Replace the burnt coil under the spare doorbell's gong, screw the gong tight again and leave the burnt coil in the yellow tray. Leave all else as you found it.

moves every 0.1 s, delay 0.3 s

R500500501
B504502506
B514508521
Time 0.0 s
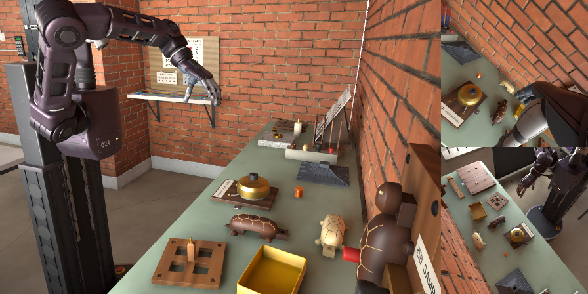C520 R487541466500600500594500466080t513490603i518589604m503590605r489590602l476588586e414492428

B526516539
B533521550
B534521550
B527516540
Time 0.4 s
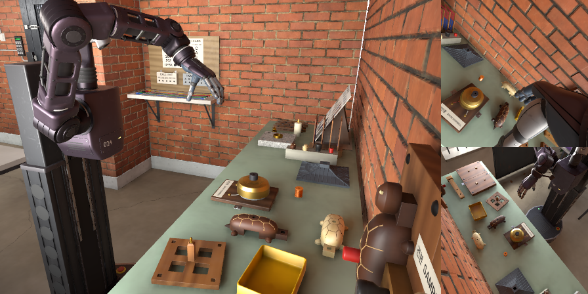C520 R491540470501600501595499470080t513490603i518589604m503590605r489590602l476588586e418492429

B515509524
hold
hold
hold
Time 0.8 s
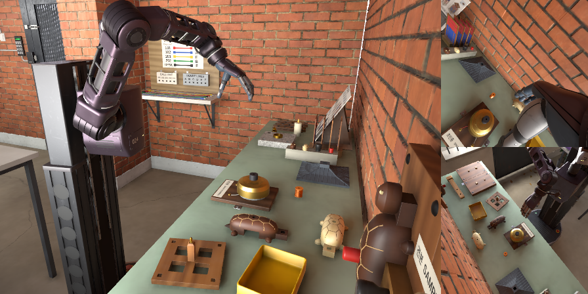C520 R512541490499600500598501483080t513490603i518589604m503590605r489590602l476588586e444492439

hold
hold
hold
hold
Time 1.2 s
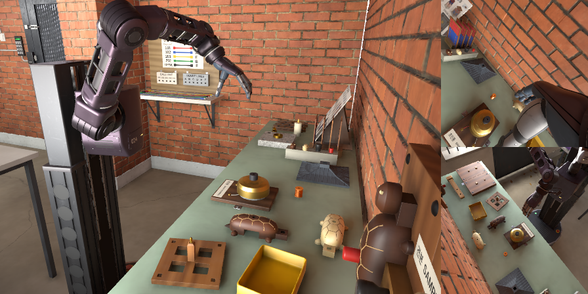C520 R510540490500600500599500483080t513490603i518589604m503590605r489590602l476588586e445492440

R499502501500501500500
R503513499500505500500
R507527497500511500500
R510539495500515500500
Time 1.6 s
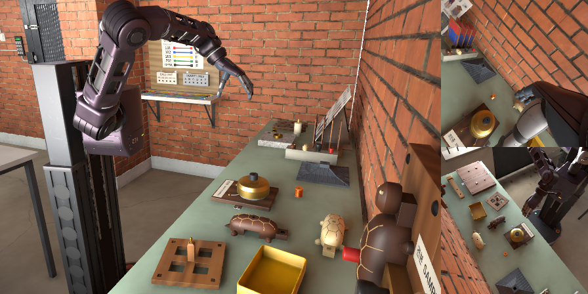C520 R511541490500600500599500483080t513490603i518589604m503590605r489590602l476588586e445492440

R512545494500518500500
R513547493499519500500
R513548493499520500500e528516515
R513549493500520500500
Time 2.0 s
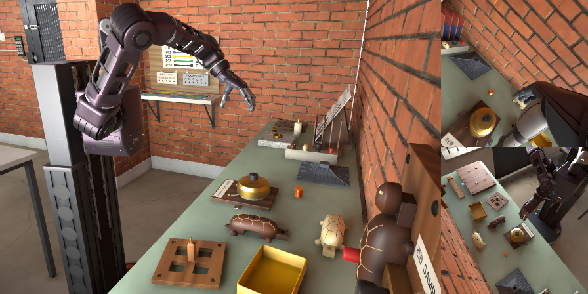C520 R514552488500600501595500468080t513490603i518589604m503590605r489590602l476588586e449493442

R512549493500520499500
R512548493500520499500
R512546494499519500500
R510538495500516500500
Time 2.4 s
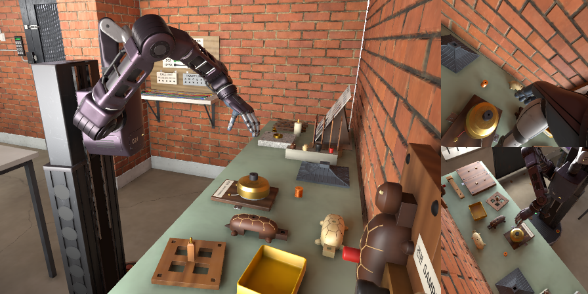C520 R519571485499600500583501444080t513490603i518589604m503590605r489590602l476588586e459499448

R507529496500512500500
R503516498
hold
hold
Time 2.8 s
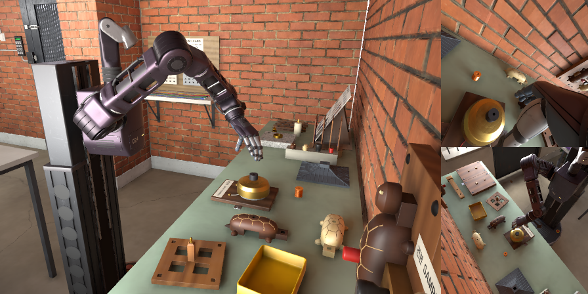C520 R524588482500600500567500426080t513490603i518589604m503590605r489590602l476588586e469508455

hold
hold
hold
R499499501
hold
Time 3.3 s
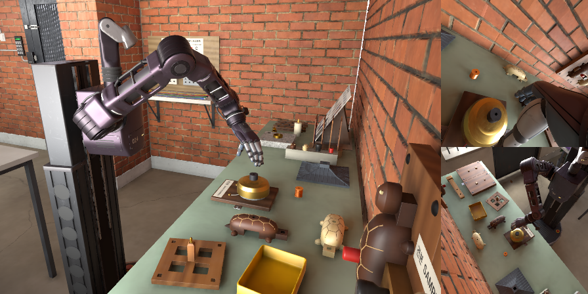C520 R524590482500600500565500424080t513490603i518589604m503590605r489590602l476588586e471510456

hold
R499499501t500499500i500501500
Rt500494498i500507497m500504498r500502499
Rt498487493i500513492m500511494r500508496l500504497
Rt500483489i500519487m500517489r500515491l499508494
Rt500484488m500517488r500516489l498514488
Ri500510491m500511492l498515486
Rm500506495r500507494
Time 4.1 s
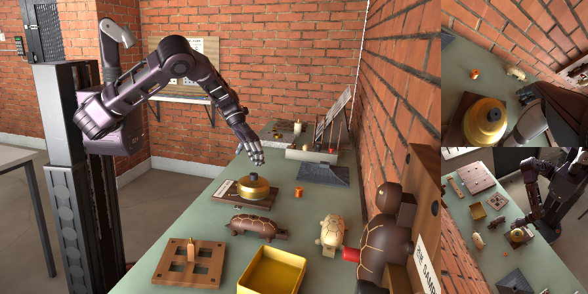C520 R524590482500600500565500424080t512481600i518597601m503596602r489594600l477589585e471510456

Rm500502498r500505496
Rr500503497l499502497
R501506501t498501501i500498501m500499501r500500499l500500499
R503516501r500499501e509514499
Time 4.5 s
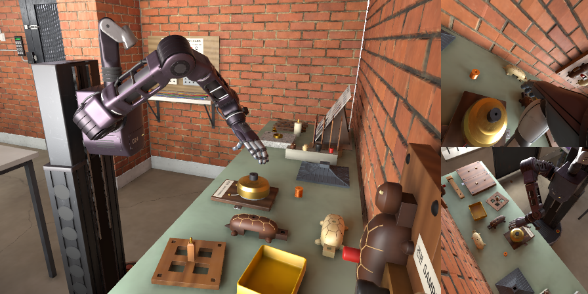C520 R524590482500600500565500424080t512469590i518610590m503610592r489609590l475604572e471510456

R507529500i500499501e515524498
R509538499t501500500e518530499
R508540500t502500500e518534498
R505536501e515532497
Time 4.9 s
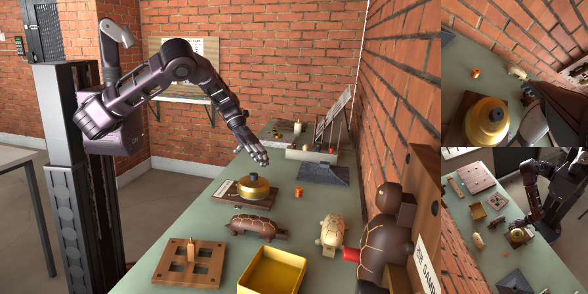C520 R525594482500600500565500424080t511470591i518609591m503610592r489610588l475603573e472512456

R502530501
R500525500500501499500
R499518501
hold
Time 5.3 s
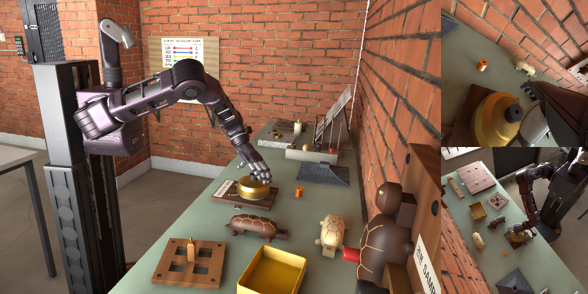C520 R528609482499600500565501424080t512470591i518609591m503610592r489610589l475603573e479525455

R499502501
hold
Rt500507506i500486510m500487509r500488509l501489511
Rt500512508r500487509
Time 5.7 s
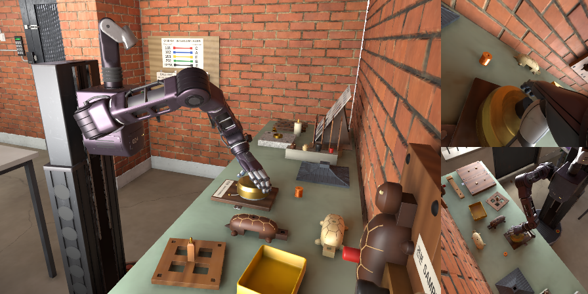C520 R528615481500600500564500424080t513470591i518609591m503610592r489610589l475603573e481530456

Ri500485510m500487509r500487509l501489510
Rt500505504i500496502m500497502r500493504l501497502
Rt500500499i500493502m500500498
Ri499493502r500498501l500501499
Rt500500498i499490504m500496501r500496502l500499501
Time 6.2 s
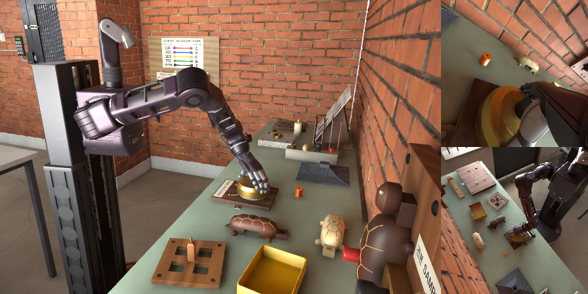C520 R528615481500600500564500424080t513476596i518601598m503600600r489598598l476592583e481530455

Rt500504502r500495503l500497502
Rt501505503i500490505r500498501
Rt500504502m500497501r500497501
Rt500505502i500490504m500496501r500496501
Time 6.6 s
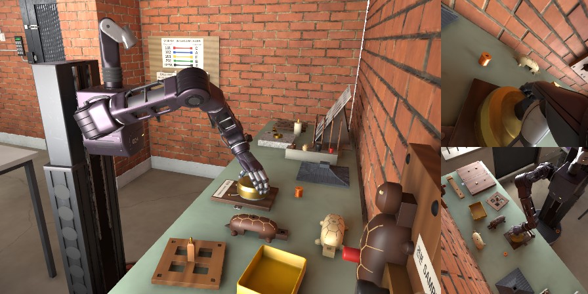C520 R528615481500600500564500423080t512478596i518599599m503599599r489595600l476591583e481530455

Ri499489504r501497501
R499499501500500500500t499505502i499487505m500495502r501496501
Rt499506503
Rt499507503i499487505
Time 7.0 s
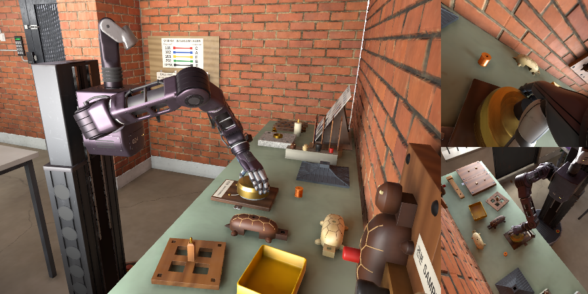C520 R528615481500600500564500424080t513482599i518598599m503598600r489594601l477588585e481530455

hold
Rt499509503r501498501
hold
R498501502500496500500e500503495
R498501502500490500500r501496501e500506487
R499501502500481500500e498506478
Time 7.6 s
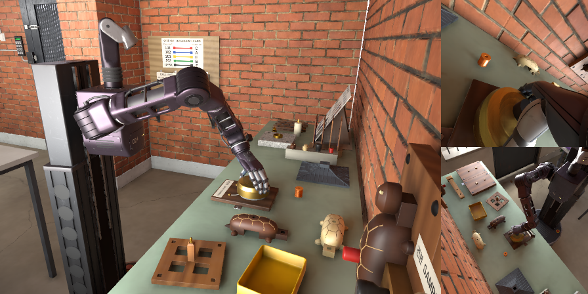C520 R528614481500600500564500424080t513481599i518597600m503597601r489593601l477588585e481530455

R499501502500472500500t496508502e496510467
R499501503500466500500e494515461
R499501502500464500500t494508502m502496500
R499501502500464500500e490508467
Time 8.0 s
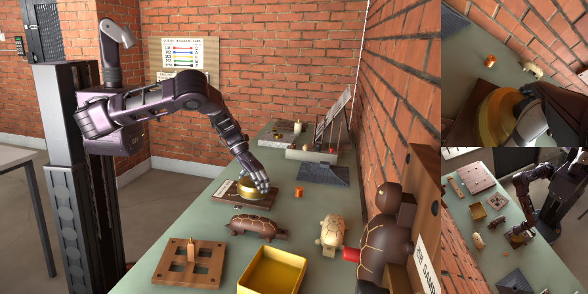C520 R528614481500600500576500435080t515481599i517597600m502596601r489592601l477588585e481531451

R498501502499465500500e489510467
R498501501499474500500
hold
R499501501500496500500
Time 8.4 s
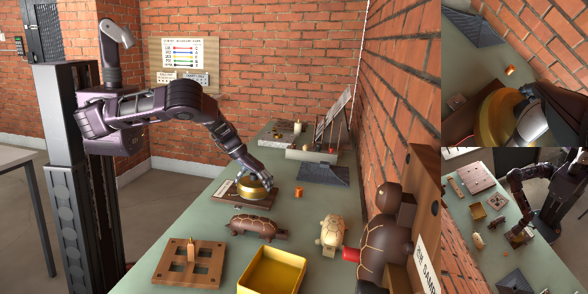C520 R528614481500600501597500476080t512482599i518597600m503597601r489593601l477588585e478535437

hold
Rt499507502m500495501
Rt501505502i499492503m500497501r501497501
Rt500501501i500498501m500499500r500499500
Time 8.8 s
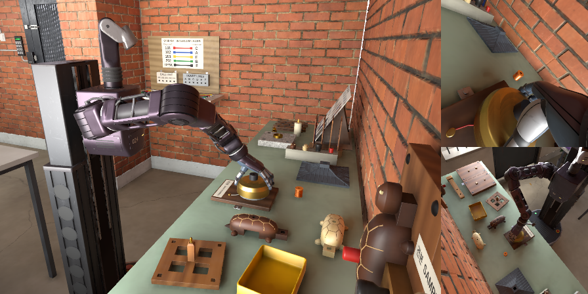C520 R528614481500600500600500493080t512482599i519597600m504597601r489593601l477588585e475537431

Rt499499499i500502499m500502499r500502499l500502499
Rt501497498i500504497m500504497r500504498l500504497
Rt499495496i500508494m500507495r500509494l500509493
Rt499492494i499509493m500508494r500512492
Rt499495496i499505496m500505497r500509493l499510491
R499499501t501498498
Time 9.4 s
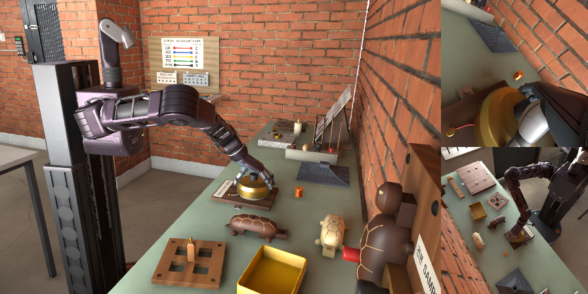C520 R528615481500600500600500493080t513479598i519600598m504599599r489596599l477591584e475537431

R499495501t501496496i499503497m500504497r500505495l498508492
R499482501m500504497
R498472501500502501500t500497497
R496471500501506505500i500501499
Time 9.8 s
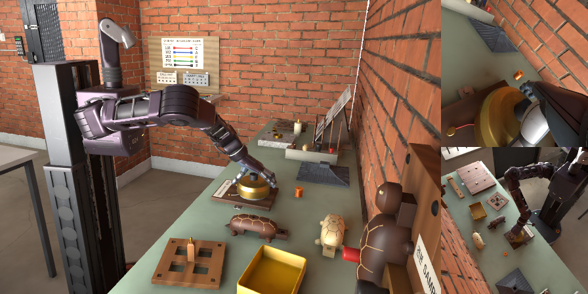C520 R528615481500600500600500493080t512473593i518606593m504606595r489606592l476600576e475537431

R494477499502510509500
R493483499502512512500
R492486499502513513500
R492487499502514513500
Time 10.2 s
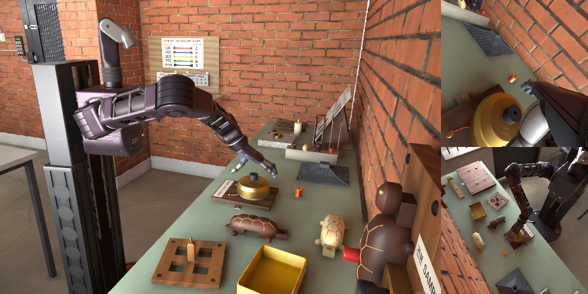C520 R527605481496600501599504488080t513469590i517609590m503609592r489610588l475604572e473531431

R492489499502512512500
R494493500501507508500
R497497501500503503500
hold
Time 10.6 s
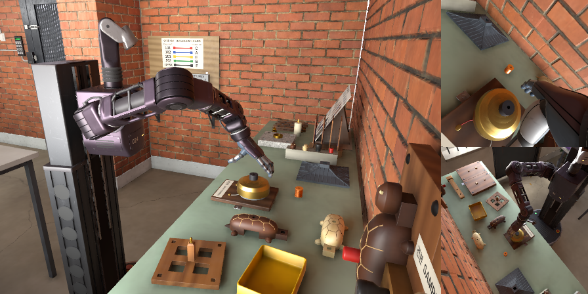C520 R524600480480598507593521471080t513470590i517609590m503609592r489610588l475604572e473527432

hold
hold
Rt507505504i501501499m500501500
Rt532524509i502504497m500502500r500502500l499501499
Rt553553502i503506496m500512498r499503500l498501499
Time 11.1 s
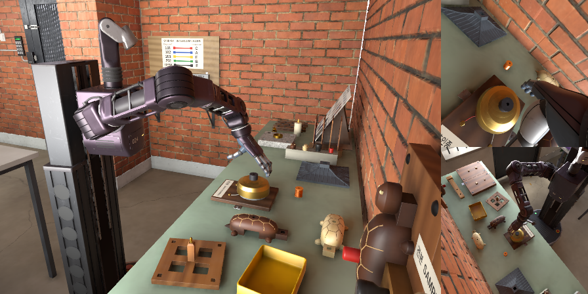C520 R523599480476597509591526467080t513470590i517609590m503609592r489610588l475604572e473527433

Rt550578484i504508494m500516496r497508497l495501499
Rt518589468m500515495r497508496l493501499
Rt488573466i502505495l494500499
Rt481541479m500502498r499502498
